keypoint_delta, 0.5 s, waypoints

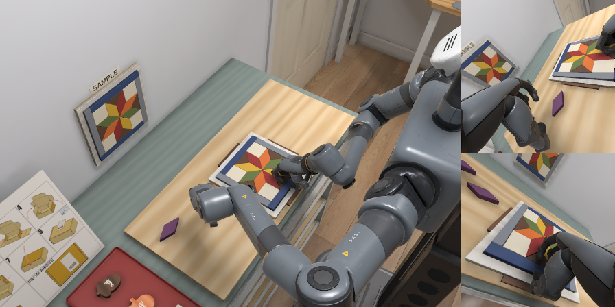R 190 1138 808, 1 100 -4, -71 4 71, 11, tips 17 27 108, 26 65 109, 6 44 73, -13 40 65. L -54 1049 651, -1 100 0, 34 0 -94, 28, tips 18 -16 108, 27 -77 109, 6 -44 75, -13 -40 66. Camera 1181, 1 77 63, 100 -1 0

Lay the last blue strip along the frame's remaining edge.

R516478544517500495482500509t500488500i501512500m500500501r500500502 L500500500t500500500i500500500m500500499r500500499
